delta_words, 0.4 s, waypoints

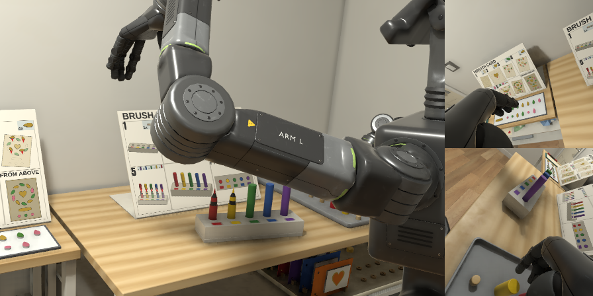R 410 478 1430, 0 100 0, -91 0 -40, 21, tips 15 21 124, 15 72 125, 7 43 74, -10 40 66, -21 39 59. L -132 125 977, 0 100 0, 81 0 -58, 96, tips 15 12 123, 21 -106 124, 4 -106 125, -13 -107 122, -28 -104 102. Base. Camera 543, 2 25 97, 100 -8 0

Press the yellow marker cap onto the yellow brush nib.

R left 1 down 24 away 1 tipaway 0 close 6t500504500i500495500m500500500r500500500l499500500 L right 0 tipaway 0 B500500500
